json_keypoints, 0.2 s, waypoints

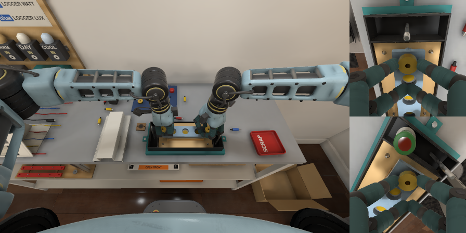R 388 -114 889, -6 8 -99, -82 -58 0, 19, tips 18 -18 130, 19 18 131, -19 6 126, -19 -5 126. L 397 28 890, 0 -10 -99, 100 -3 0, 19, tips 18 17 130, 19 -18 130, -19 -5 126, -19 5 126. Base. Head 0 55. Camera 126 0 1362, 57 0 -82, 0 -100 0
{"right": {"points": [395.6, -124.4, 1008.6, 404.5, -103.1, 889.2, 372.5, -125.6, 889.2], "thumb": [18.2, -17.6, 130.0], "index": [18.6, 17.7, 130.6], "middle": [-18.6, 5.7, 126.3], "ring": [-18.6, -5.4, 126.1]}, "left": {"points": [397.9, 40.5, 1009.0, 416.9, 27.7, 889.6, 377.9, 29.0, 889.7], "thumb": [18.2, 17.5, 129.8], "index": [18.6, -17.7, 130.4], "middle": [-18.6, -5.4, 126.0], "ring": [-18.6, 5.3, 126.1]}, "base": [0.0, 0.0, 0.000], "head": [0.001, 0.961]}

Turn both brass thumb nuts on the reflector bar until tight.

{"right": {"points": [398.7, -122.8, 1009.0, 411.4, -111.1, 889.6, 386.9, -109.8, 889.7], "thumb": [19.0, -0.8, 124.1], "index": [18.6, -6.3, 119.6], "middle": [-18.6, -6.3, 121.3], "ring": [-18.6, 5.6, 121.1]}, "left": {"points": [394.9, 41.4, 1009.5, 396.2, 24.4, 890.1, 377.5, 40.0, 890.2], "thumb": [18.2, -0.3, 122.9], "index": [18.6, 9.3, 118.4], "middle": [-18.6, 7.6, 120.0], "ring": [-18.6, -7.7, 120.1]}}
